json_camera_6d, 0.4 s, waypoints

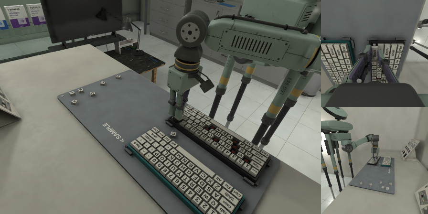R 55 11 593, -8 78 63, 70 -40 59, 15. Camera 440, 8 -78 -62
{"arm": {"position": [0.055, 0.011, 0.593], "rotation": [-0.709, -0.486, 0.511, 0.700, -0.401, 0.591], "gripper": 0.015}}

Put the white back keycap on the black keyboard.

{"arm": {"position": [0.054, 0.019, 0.600], "rotation": [-0.709, -0.486, 0.511, 0.700, -0.401, 0.590], "gripper": 0.013}}
